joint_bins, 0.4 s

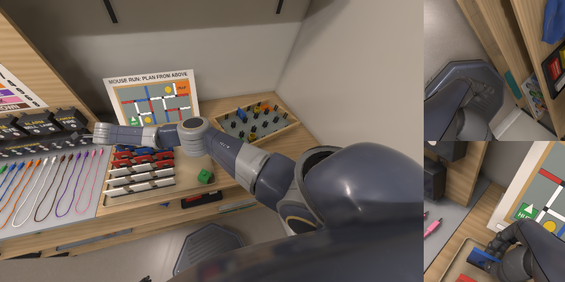R joints -27 76 -81 27 42 -59 82, 636 186 918, 4 21 -98, 98 -22 0, 3, tips 15 37 125, 24 54 126, 6 54 126, -10 40 66, -22 39 60. L joints 1 -24 61 66 54 -98 -2, 98 252 686, 6 -99 -14, -40 -15 90, 96, tips 15 12 123, 21 -106 124, 4 -106 125, -13 -107 122, -28 -104 102. Torso joints 612. Base. Head -25 52. Camera 100 -30 1466, 55 -26 -79, -42 -91 0

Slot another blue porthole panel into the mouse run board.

130 130 129 132 128 124 127 2 128 126 128 127 131 128 128 130 128 128 128 127 128 128 126 128 128 128 128 128 128 128 255 128 128 128 128 128 128 128 128 128 128 128 128 128 128 128 128 128 128 128 128 128
